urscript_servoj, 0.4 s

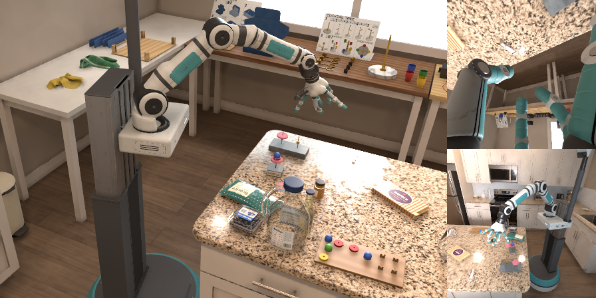R joints -28 41 74 -2 38 -45, 733 361 280, 41 20 -89, 21 93 31, 44, tips 0 -31 147, 113 -37 129, 18 24 146, -17 24 147, -111 -36 131. Torso joints 845. Base. Camera 574 -1581 1204, -12 84 -52, 99 16 4
servoj([-0.4968, 0.7162, 1.2854, -0.0298, 0.6587, -0.7775])
rq_move(184)
set_thumb([0.000, -0.031, 0.147])
set_index([0.113, -0.037, 0.129])
set_middle([0.018, 0.024, 0.146])
set_ring([-0.017, 0.024, 0.147])
set_little([-0.111, -0.036, 0.131])
set_torso([0.845])
set_base([0.000, 0.000, 0.0000])

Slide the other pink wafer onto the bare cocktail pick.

servoj([-0.3848, 0.6039, 1.5637, -0.0289, 0.5405, -0.6869])
rq_move(151)
set_thumb([0.000, -0.040, 0.147])
set_middle([0.024, 0.033, 0.146])
set_ring([-0.023, 0.033, 0.147])
set_little([-0.113, -0.037, 0.129])
set_base([0.000, 0.000, 0.0001])
